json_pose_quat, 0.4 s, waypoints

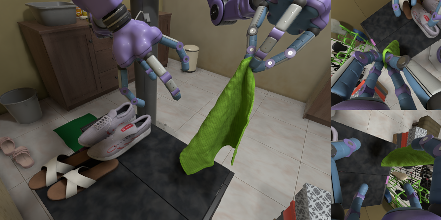R 625 -51 338, 4 54 -84, 97 16 15, 142, tips 0 -81 179, 81 0 179, 0 81 179, -80 0 179. L 725 137 434, 16 -60 -79, -73 -60 31, 0, tips 0 6 180, 14 -6 179, 2 -13 181, -11 -2 182. Camera 1047 -163 572, -77 23 -60, 25 97 5
{"right": {"position": [0.625, -0.051, 0.338], "rotation": [0.161, -0.604, -0.745, -0.233], "gripper": 0.142, "thumb": [0.000, -0.081, 0.179], "index": [0.081, 0.000, 0.179], "middle": [0.000, 0.081, 0.179], "ring": [-0.080, 0.000, 0.179]}, "left": {"position": [0.725, 0.137, 0.434], "rotation": [0.260, 0.874, -0.361, 0.197], "gripper": 0.000, "thumb": [0.000, 0.006, 0.180], "index": [0.014, -0.006, 0.179], "middle": [0.002, -0.013, 0.181], "ring": [-0.011, -0.002, 0.182]}}

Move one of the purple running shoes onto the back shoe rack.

{"right": {"position": [0.539, -0.087, 0.308], "rotation": [0.165, -0.605, -0.745, -0.226], "index": [0.081, 0.000, 0.178], "ring": [-0.081, 0.000, 0.178]}, "left": {"rotation": [0.259, 0.874, -0.361, 0.197], "thumb": [0.000, -0.023, 0.161], "index": [-0.022, 0.000, 0.152], "middle": [0.000, 0.028, 0.150], "ring": [0.031, 0.000, 0.148]}}
